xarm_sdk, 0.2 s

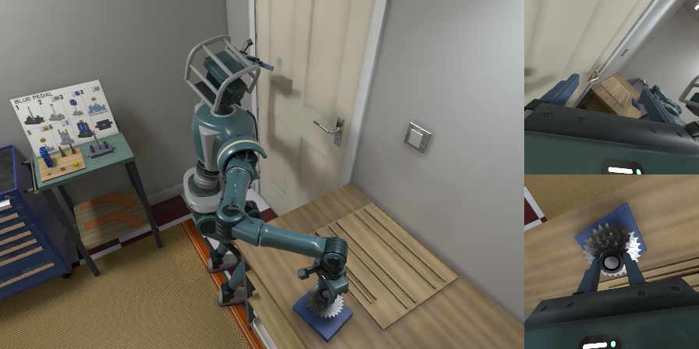R 191 -696 120, 0 -1 -100, -16 99 -1, 41. L 285 310 409, 60 -80 -7, -71 -57 42, 110. Base. Camera -132 -1156 1063, 20 73 -66, 96 -27 -1
right.set_servo_cartesian([191.0, -695.8, 120.1, -179.6, -0.1, -170.8])
right.set_gripper_position(318)
left.set_servo_cartesian([285.5, 310.0, 409.2, 99.4, -64.8, 28.3])
left.set_gripper_position(850)
base.move(0.0, 0.0, 0.0)

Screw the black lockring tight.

right.set_servo_cartesian([190.2, -696.4, 120.1, -179.6, -0.1, -196.8])
right.set_gripper_position(242)
left.set_servo_cartesian([285.6, 309.8, 409.3, 99.4, -64.8, 28.3])
base.move(-0.1, 0.0, 0.0)
